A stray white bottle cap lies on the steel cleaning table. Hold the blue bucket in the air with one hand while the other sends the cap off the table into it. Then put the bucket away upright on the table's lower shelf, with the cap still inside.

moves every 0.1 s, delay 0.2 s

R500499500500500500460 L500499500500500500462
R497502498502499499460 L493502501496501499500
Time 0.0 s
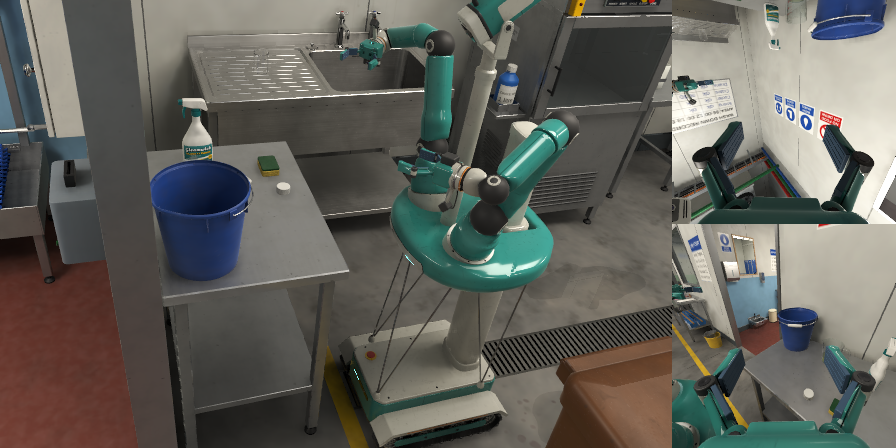C537 R537702737449507414414498551096e603678727 L569702588420507560440492421096e664679602

R492506496505499498460 L482506503490501498500
R485512493509498497460 L469511504484502496500
R479517491513496496460 L459516505478503494500
R475521489515496495462 L452519506474504493500
R473523489516496495500 L450519506473504493500
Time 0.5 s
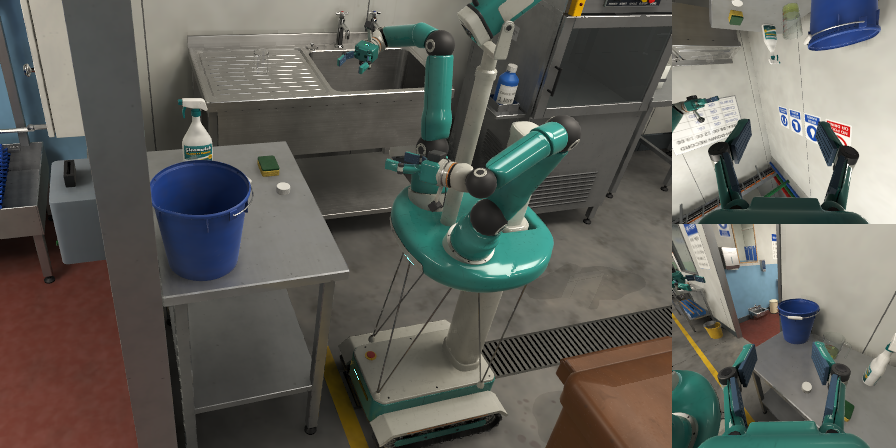C537 R533706735452517414413497548063e603678728 L560706590423520560437481425074e664679597

R473523488517496494500 L450519506473504493500
R472523488518496494500 L450519506472503494500
R472524488518496495500 L449519506472503494500
R472524489518496495500 L449518506472504494500
R473523489517496494500 L449518506473504494500
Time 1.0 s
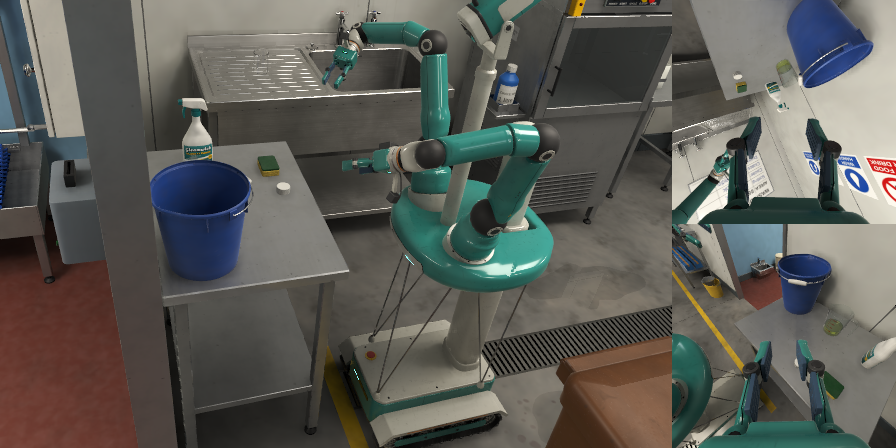C537 R518719729463548420408494539032e598680733 L534717595431556546428454448058e647680583

R473523489517496494500 L449518505473503494500
R473523488517495494500 L450518505472503494500
R473523488517495495500 L450518505472504494500
R473523489517496495500 L450518505472504493500
R473522489517496495500 L450518505472503493500
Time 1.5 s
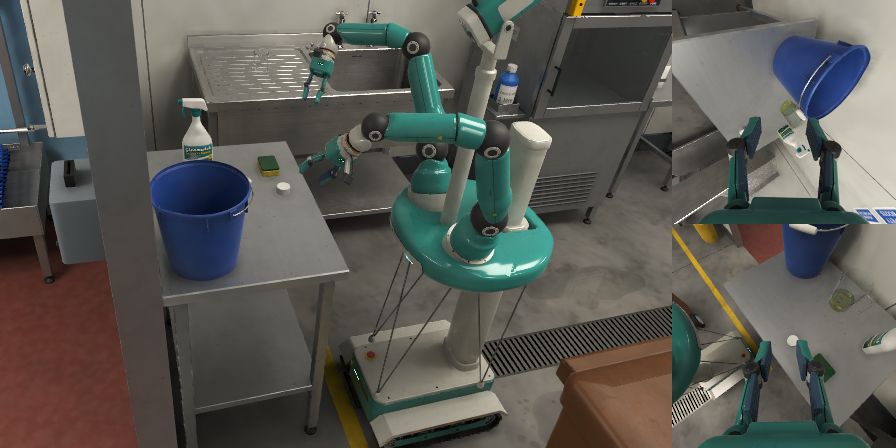C537 R502733723478575437404496528032e585684737 L507727599440578516420443481058e617682586

R475520490516496495500 L451517505473503494500
R478518491514496495500 L453516505474503495500
R484514493511497497500 L462513504478503495500
R489509495508498498500 L473509502484502497500
R495503497504499499500 L485504501491501499500
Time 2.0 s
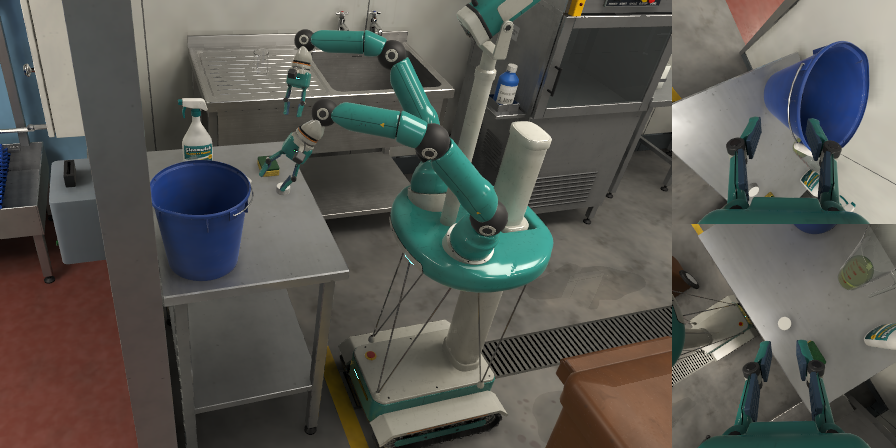C537 R488745718491591460402499520032e567692733 L481737604447583480415449514058e584696602

L495500500496500500500
L500498500499500500500
hold
hold
R500499500
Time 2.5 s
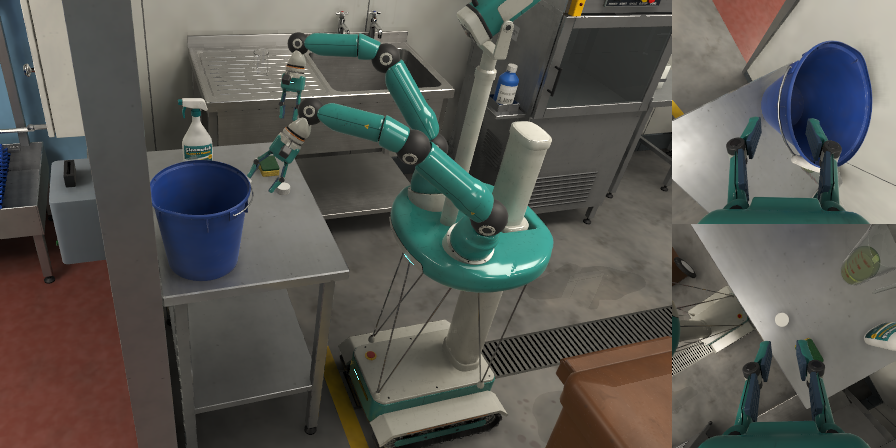C537 R486746717493593465402500519032e562694731 L475739604449581471414453521058e574706610

hold
hold
L501497500
hold
hold
L500501501
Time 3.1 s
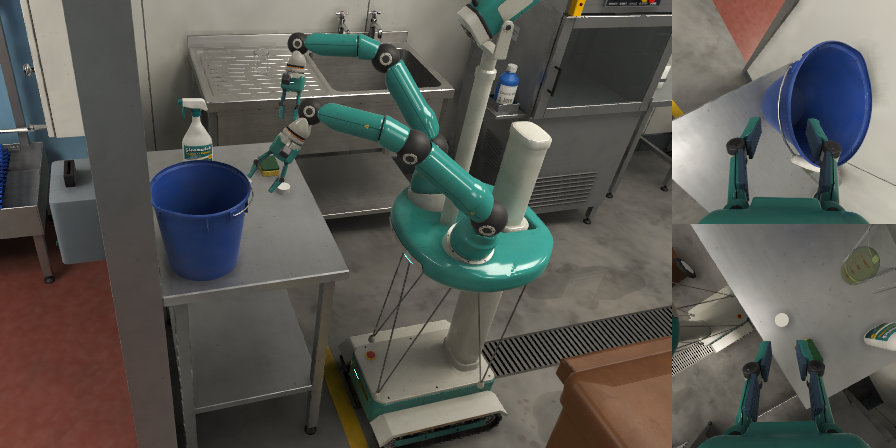C537 R486747717493593464402500519032e562694731 L475739604449581471414453521058e574706609

L495509500500498500500
L490518499500497501500
L486523498500497501500
L486523496500497500500
L487521494
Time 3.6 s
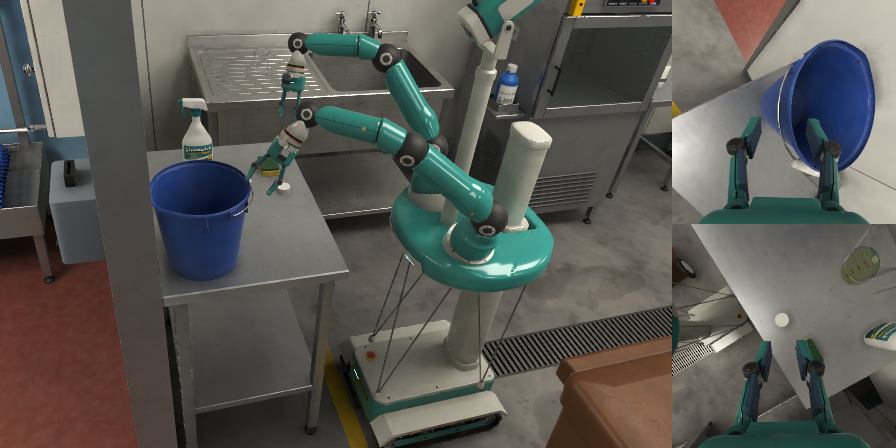C537 R486747717493593464402500519032e562694731 L473743604449581470414453519058e572708610

L489518493
L491514494500500501500
L493511495500500501460
L496505498500500501460
L499501500500500500460
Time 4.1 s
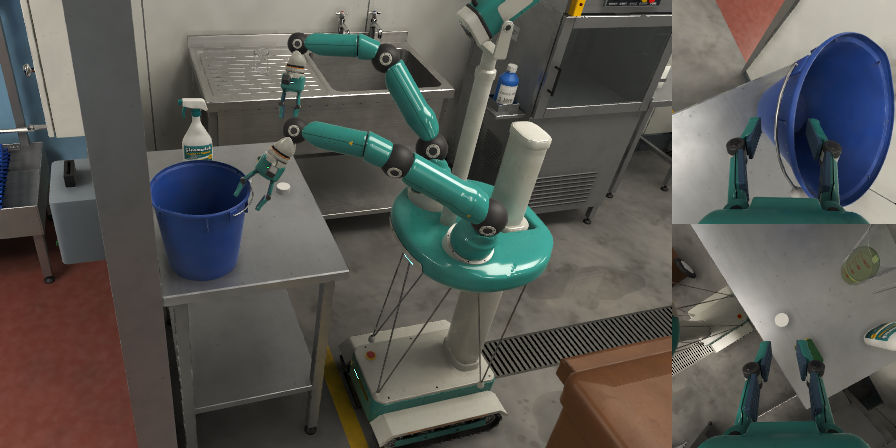C537 R486747717493593464402500519032e562694731 L466754602450581468413453517058e565719611

L500499500500500500461
hold
hold
hold
hold
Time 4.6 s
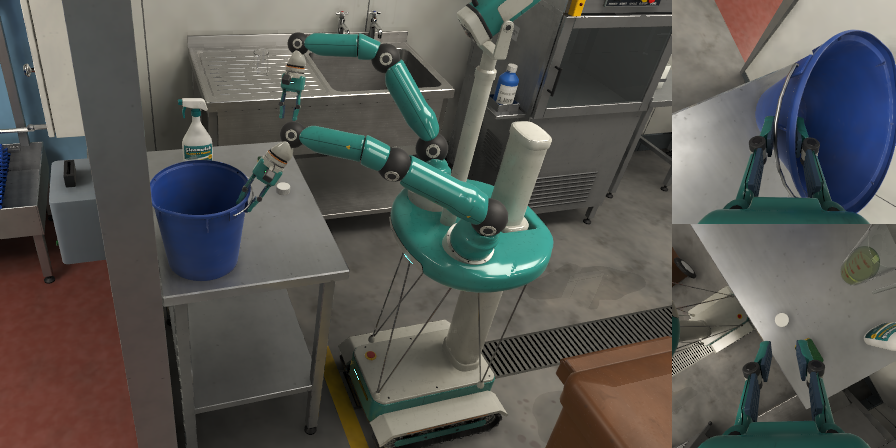C537 R486747717493593464402500519032e562694731 L464756601450580468414452517020e564721612

hold
hold
L500499500
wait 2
L500499500500500501492
L500499500500500501492
L500499500500500501492
hold
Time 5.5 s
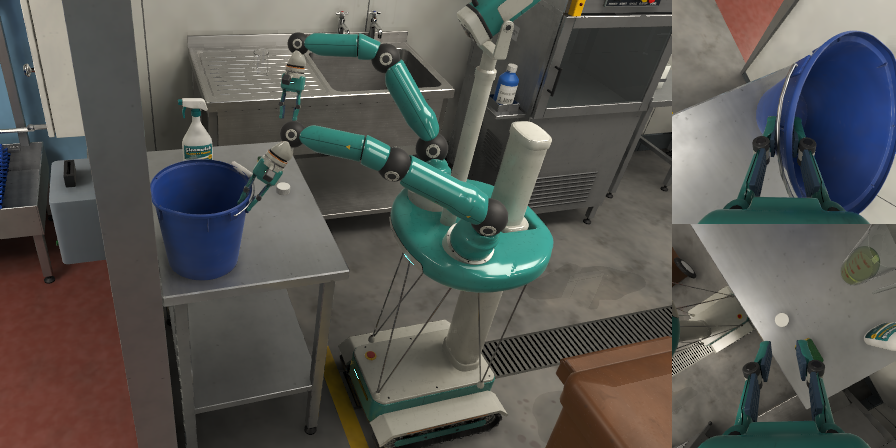C537 R486747717493593464402500519032e562694731 L465756601450581468413453517016e564721611

hold
L497498501500500502493
L497498501501500502493
L497497500501500502494
hold
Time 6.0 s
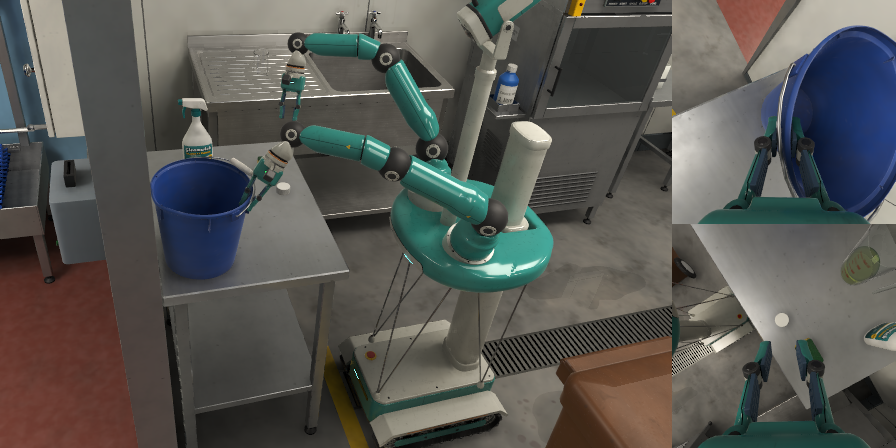C537 R486747717493593464402500519032e562694731 L465757601451581468413454517013e564721612

L499495500500500503495
L500495501500500503495
L500495501500500502495
hold
hold
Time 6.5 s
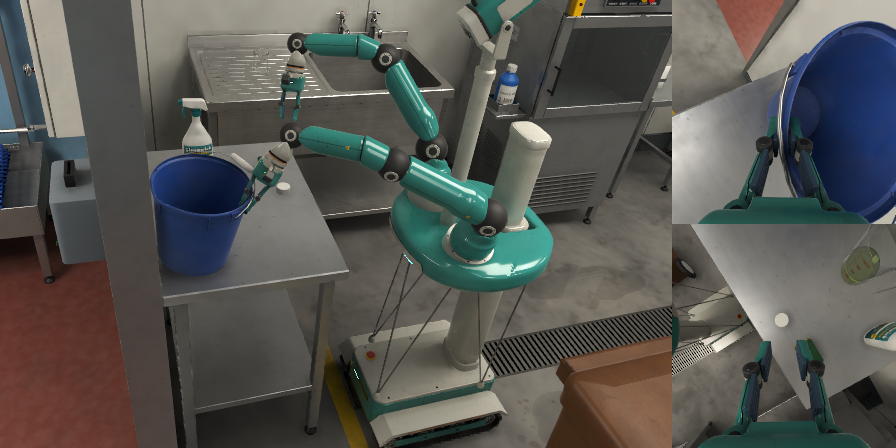C537 R486747717493593464402500519032e562694731 L465757601451581468413454517009e564722612

hold
hold
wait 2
L499495501
L498494501
hold
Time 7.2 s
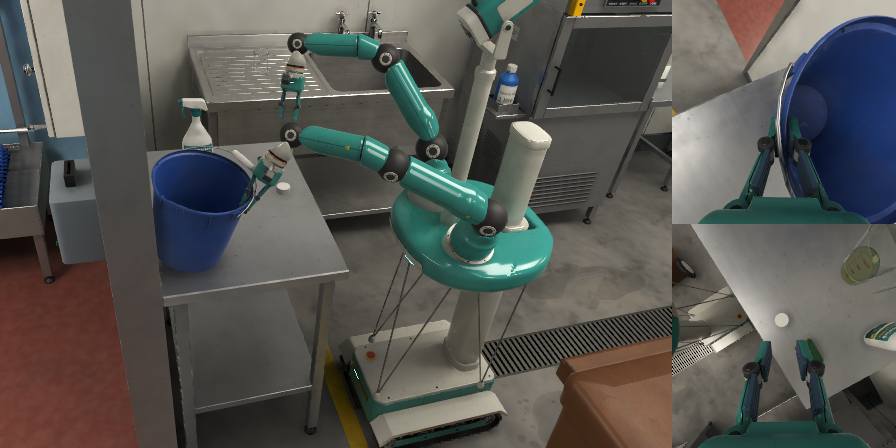C537 R486747717493593464402500519032e562694731 L465757601451581468413454517007e564722612

hold
hold
L512489497499500499500
L525483493499501496500
L535477490499502494500
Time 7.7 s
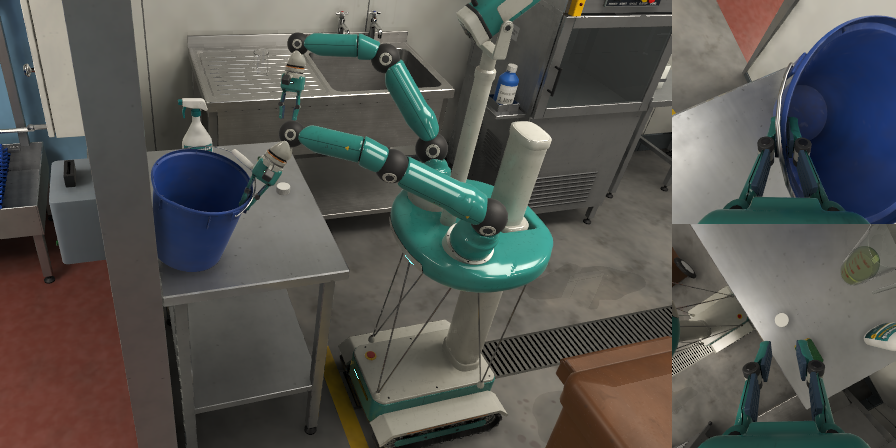C537 R486747717493593464402500519032e562694731 L464757601451581468413454517007e563723613

L541476488498503492500
L543477483497504492500
L542481477498506493500
L539486468499509496500
L536490462499512498500
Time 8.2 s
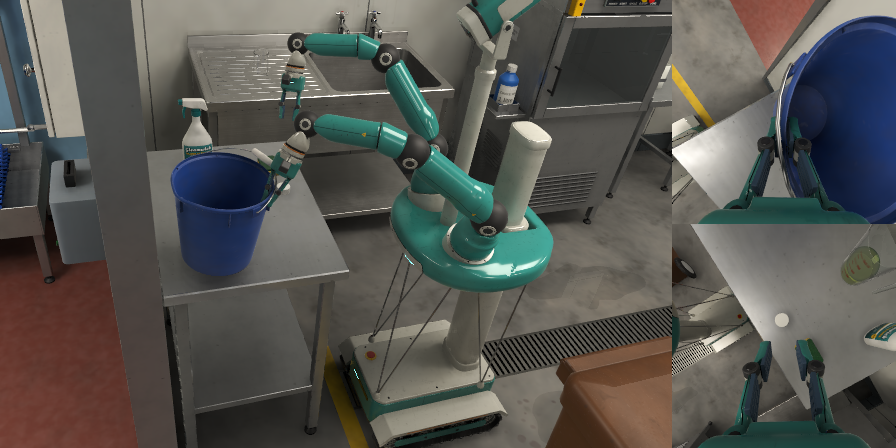C537 R486747717493593464402500519032e562694731 L482747594462586466408469524007e575705604

L532494458500513500500
L529497456500514501500
L528498455500515501500
L528498455500515501500
L528497455501514502500
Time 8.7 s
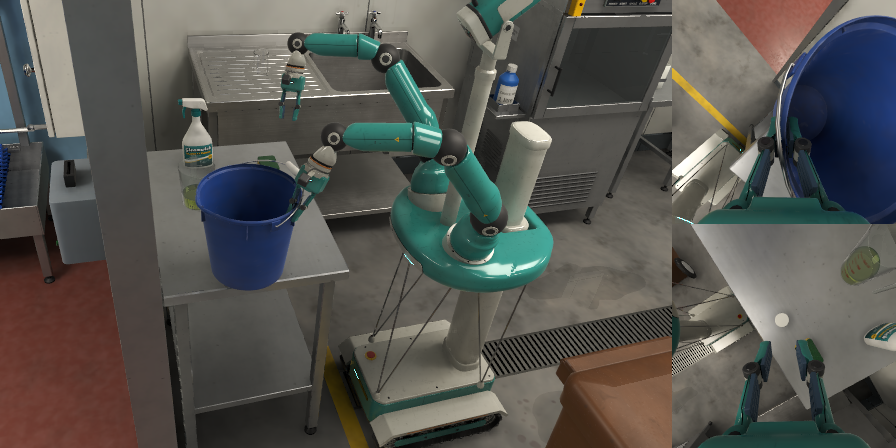C537 R486747717493593464402500519032e562694731 L499744572460588473414475545007e595692588

L528498455501514502500
L528498455500514501500
L528499455500514501500
L527503455500515502500
L526511457500515501500
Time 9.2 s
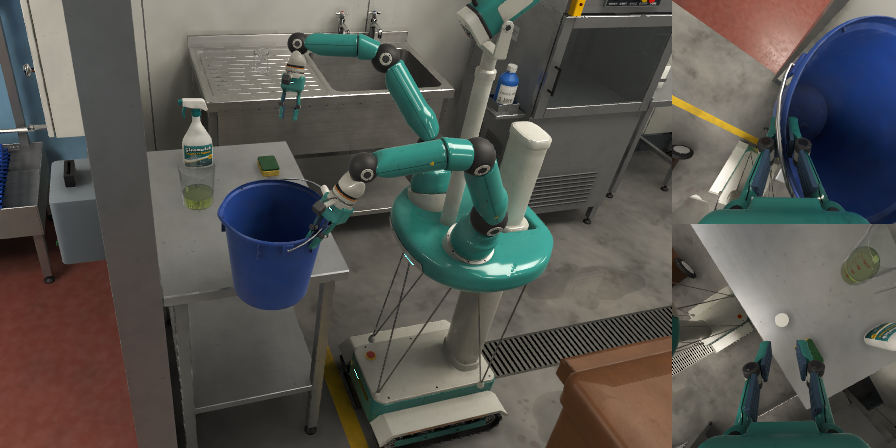C537 R486747717493593464402500519032e562694731 L513745547454588486431474568007e609689575

L522523462499514501500
L515534469500513501500
L508544479500510501500
L503548487500507501500
R501499501 L500548494501506500500
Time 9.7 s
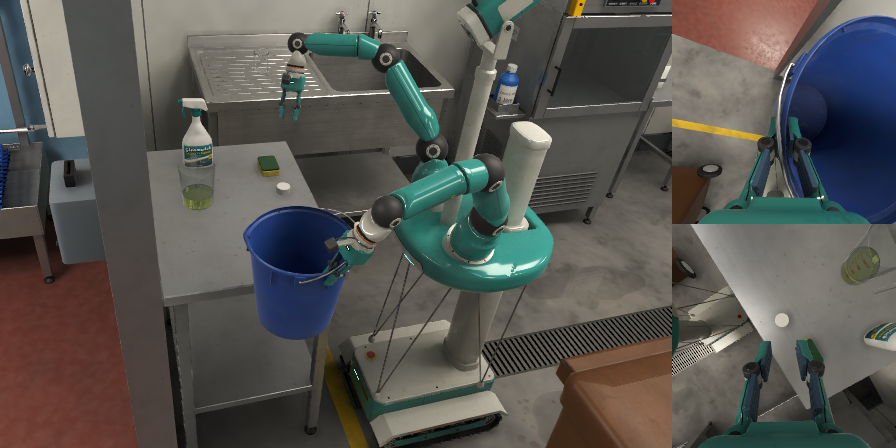C537 R486747717493593464402500519032e562694731 L523755525452587500453474584007e612695564

L499544497501505500500
L498534498501504501500
L499522499
L501509500502501500500
hold
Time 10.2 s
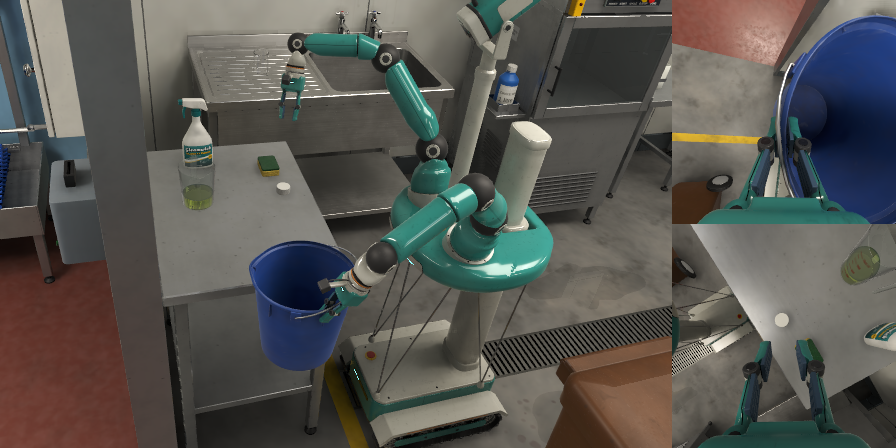C537 R486747717493593464402500519032e562694731 L523780520451587504463475589007e607704557

hold
L501497501502500501500
hold
L501497501502500501500
hold
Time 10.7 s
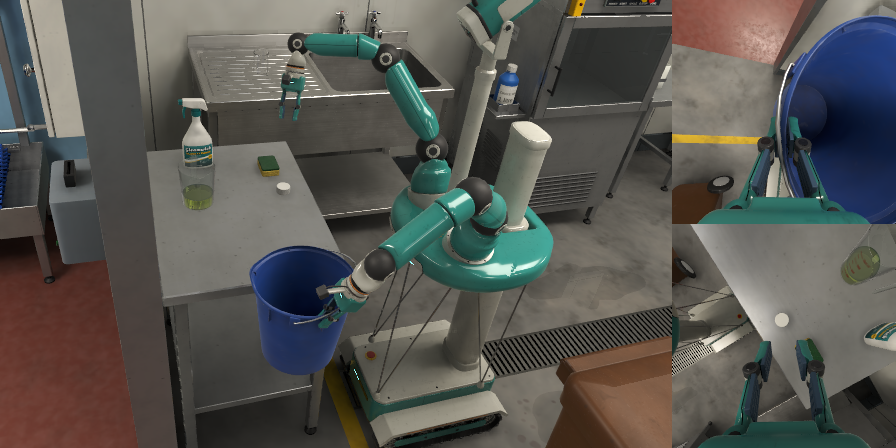C537 R486747717493593464402500519032e562694731 L523783520452588505464475590007e606705556

L501497501502500501500
R501501500 L501500501
R501506500e500507500 L501505501e500508500
R501512501e500514500 L501511501e500514500
R501516501e500519500 L501515501e500519500
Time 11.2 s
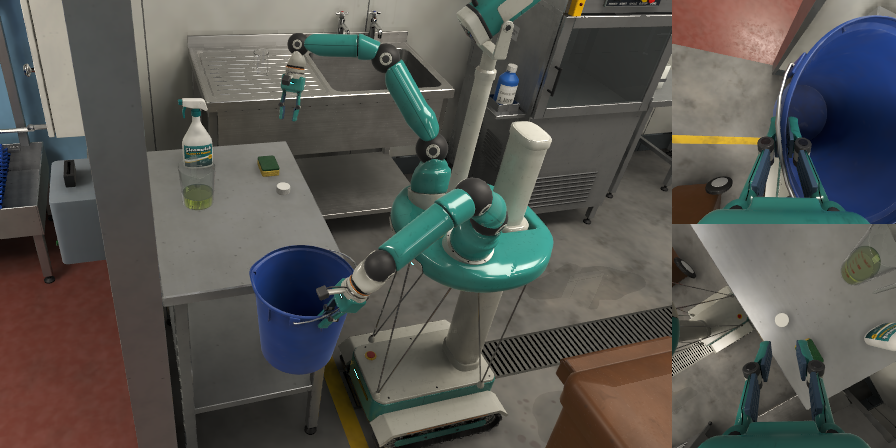C537 R486747717493593464402500519032e562694731 L523783520451587506464474590007e606706556

R501520501e500520500 L501518500e500521500
R501525501e500521500 L501523500e499523499
R501522500e500520500 L501521501e499522499
R501519500e500520500 L501518501e500520500
R501518501e500520500 L501516501502500501500e500520500
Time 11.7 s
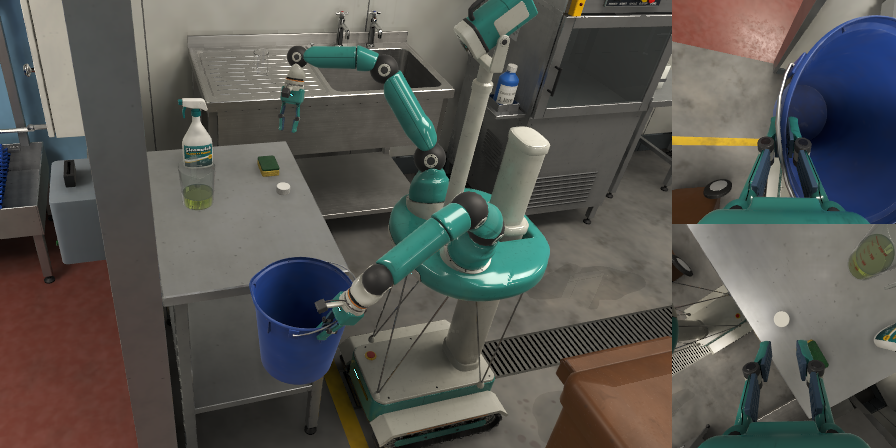C537 R486759717493593464402500519032e562704731 L523796520452587506464474590007e605715555

R501518501e500520500 L501516501e500520500
R501518500e500520500 L501517500e500520500
R501518500e500520499 L501516500e500520500
R501517501e500520499 L501516501e500520501
R501518501e500520500 L501516501e500520501
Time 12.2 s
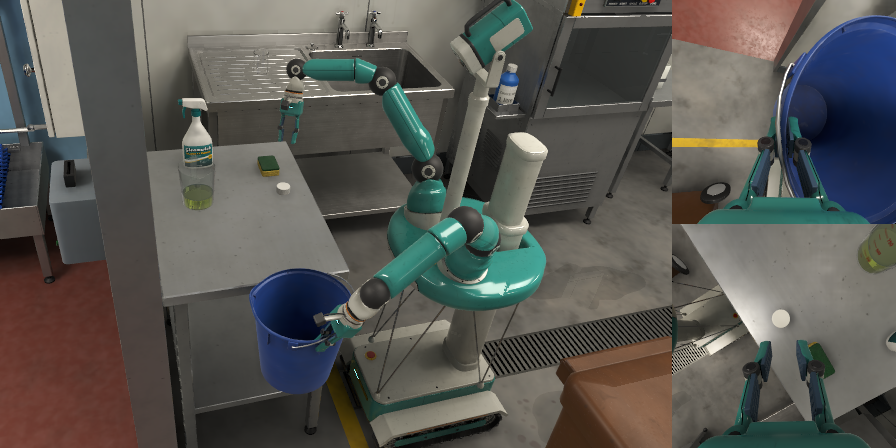C537 R486770717493593464402500519032e562714731 L523806520452587506464474589007e605726555

R501518501e500520500 L501517501e500520500
R501519500e500520500 L501518500e500520500
R501517500e500520499 L501516501e500520500
R501518500e500520499 L501516501e500520501
R501519501e500520500 L501517501e500520500
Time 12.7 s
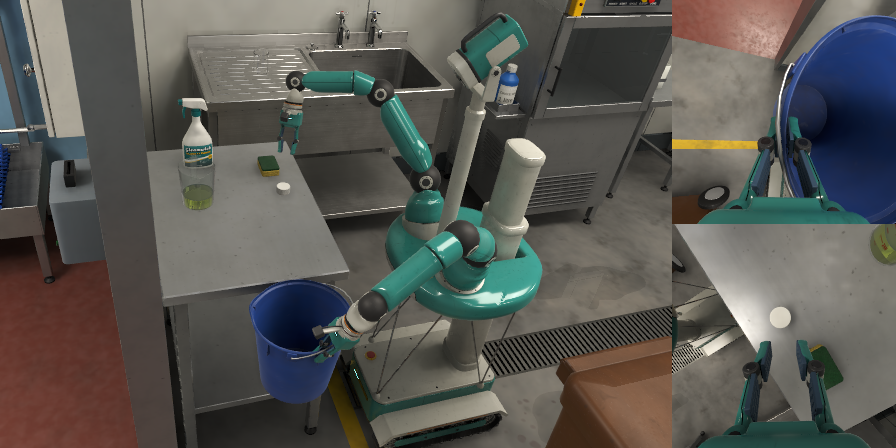C537 R486781717493593464402500519032e562725731 L523817520452587506464474589007e605737555

R500519501e500520500 L501518500e500520500
R500518501e500520500 L501517500e500520500
R501517500e500520499 L501516501e500519501
R501517500e500520499 L501516501e500519501
R501516500e500519499 L500515501e500519501
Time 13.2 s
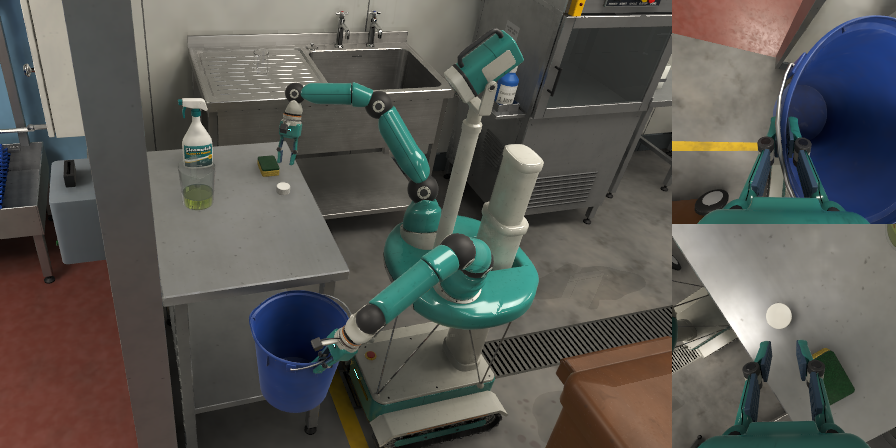C537 R486791717493593464402500519032e562736731 L523828520452587506464474589007e605748555

R501514501e500519499 L500512500e501518501
R501509501e500516499 L501508501e501514502
Re500509499 Le501508501
R501499500
hold
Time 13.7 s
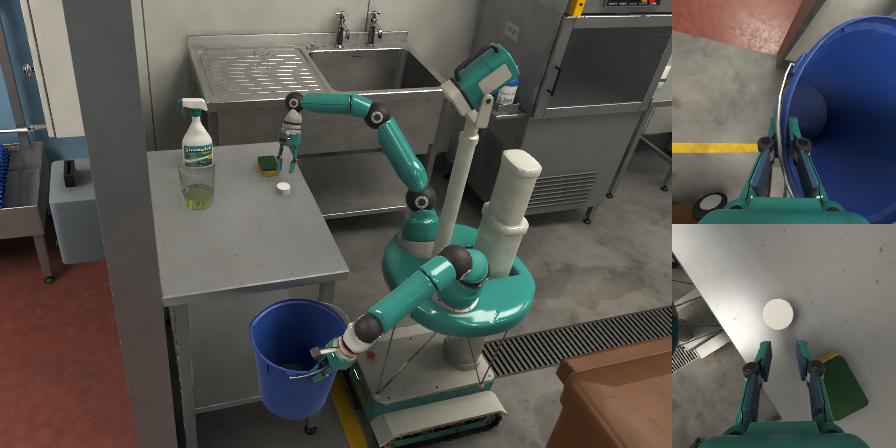C537 R486799717493593464402500519032e562746731 L523835520452587506464474589007e606757555

hold
hold
R500510501501500500500 L497498509
R500520501502500500500 L492498518501501500500
R500525498503500500500 L489498524
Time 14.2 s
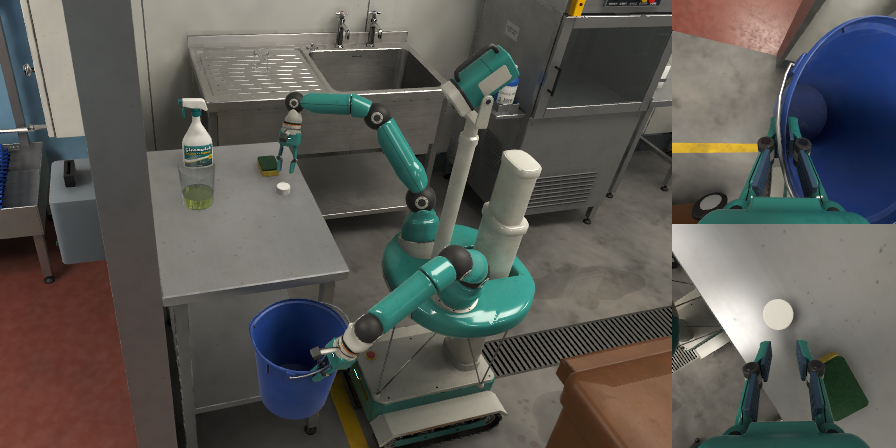C537 R486799717493593465402500519032e562746731 L523835520452587506464474589007e606758556

R501522493 L489498526501501501500
R503513485501500500500 L489498527501502501500
R505504480 L489497526
R506499476 L490497522
R507498472 L493497516502501500500
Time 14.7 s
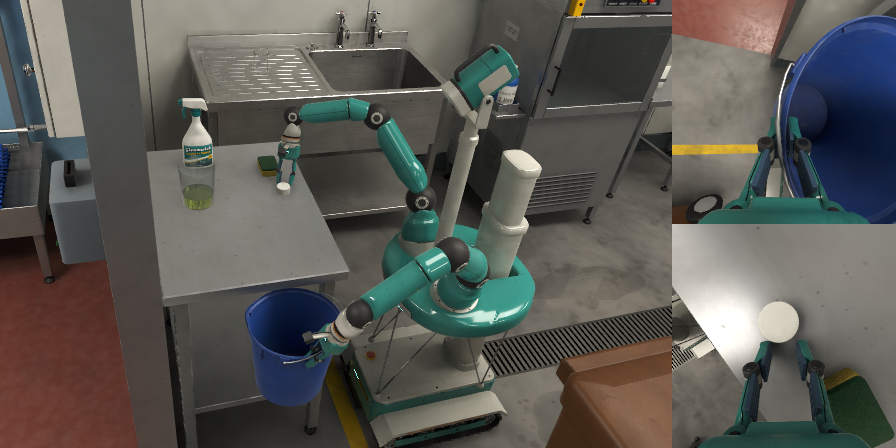C537 R486810713494594468402500519032e561746730 L517836534452588506466475591007e604755560

R508498466 L497497509
R510498459
R511499455
R511499453499500500500
R511499453
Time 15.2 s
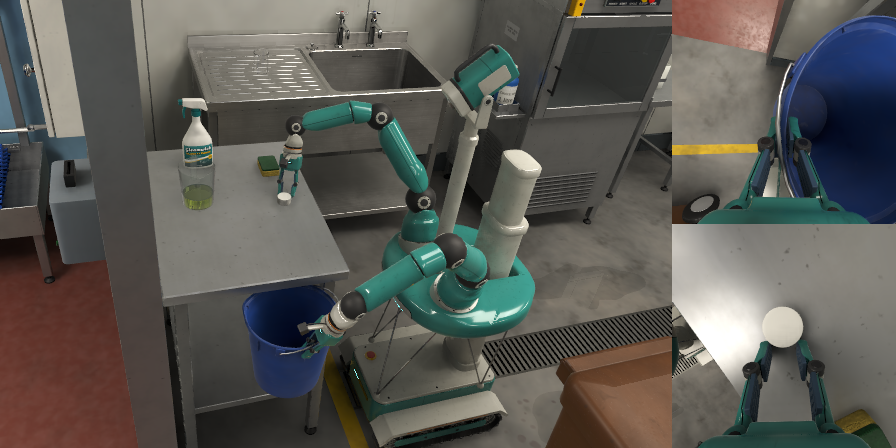C537 R489810694494595468402500519032e563743725 L515836540453588506466476591007e602754562

R511498453
R511498454
R511499454499500500500
R511499453498500500500 L501498501501500501500
R511498453
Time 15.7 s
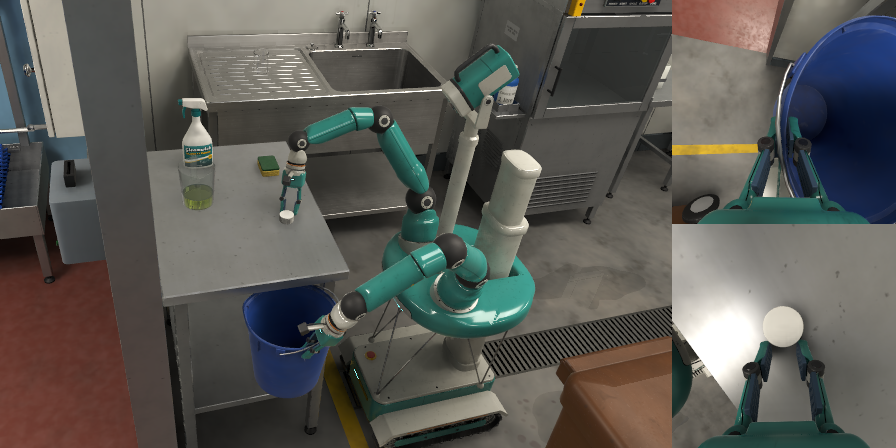C537 R493810668494595468402500519032e562742716 L515836539453588506466475591007e602754562

R511498454
R511498454
R511499453
R511499453499500500500
R511498453
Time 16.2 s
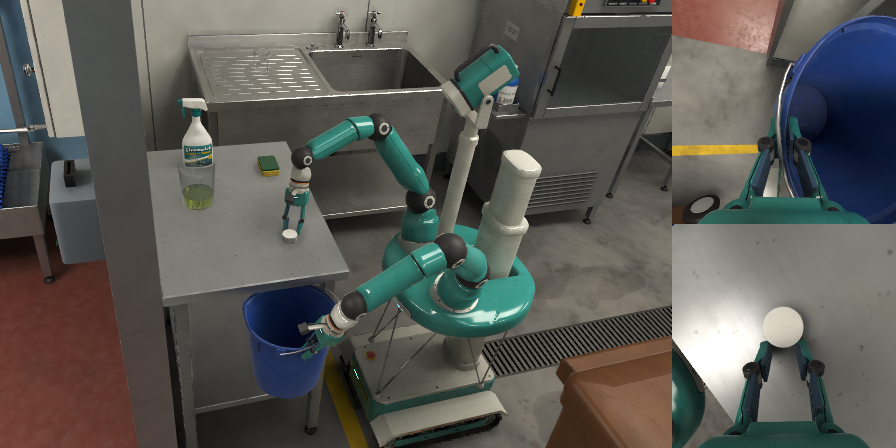C537 R498810643494594467402500519032e560743704 L515836540452588506466476591007e602754562

R511498454498500501500
R511499454
R510498454
R510498457
R509499462499500500500
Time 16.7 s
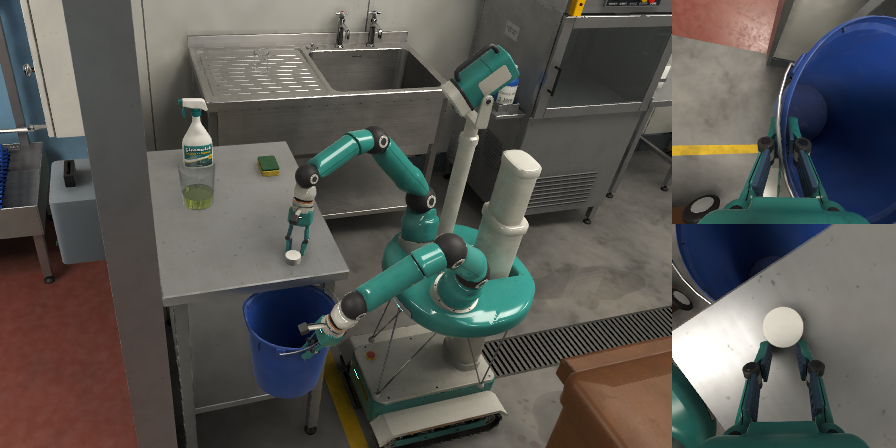C537 R502810617493594466402500519032e557746689 L515836540452588506466476591007e602754562

R508499468
R507498471
R508495473498500500500
R508491475
R509479486497500501500
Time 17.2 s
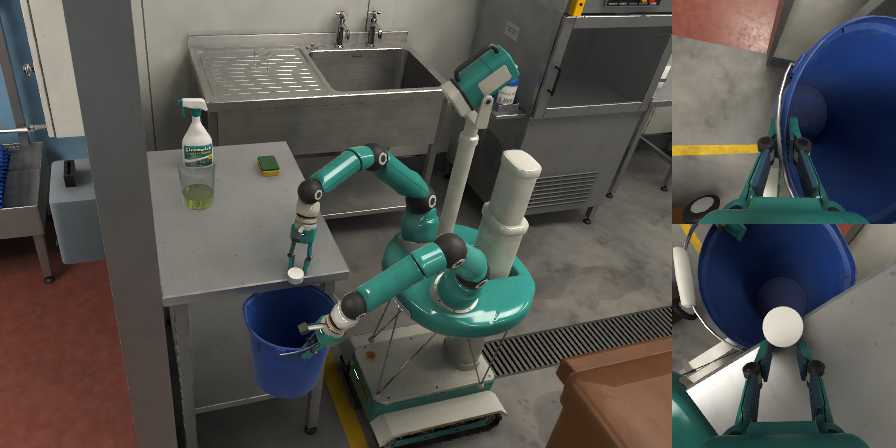C537 R505810598493593465402500519032e556753674 L515836540452588506466476591007e602754562

R509469498496500501500
R508468505495500501500
R506476504
R503487502498500500500
hold
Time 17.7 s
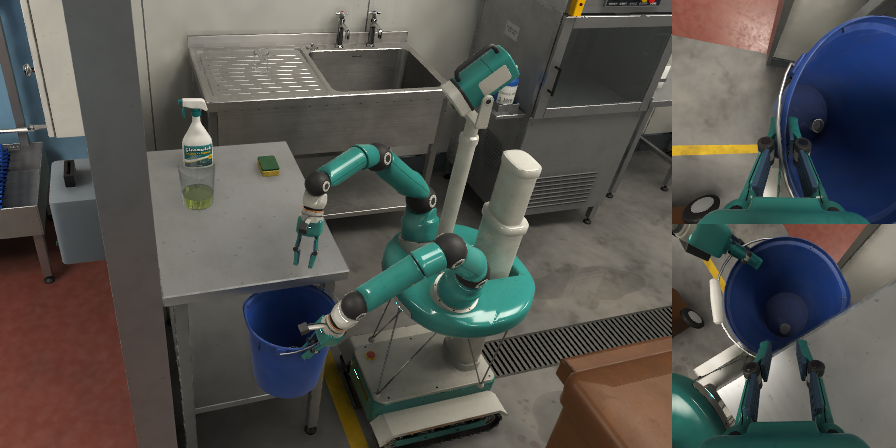C537 R509798593492591459402499519032e559752671 L515836540452588506466476591007e602754562

R501498501
hold
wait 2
R501498501 L501498501
R501497501 L502499501
hold
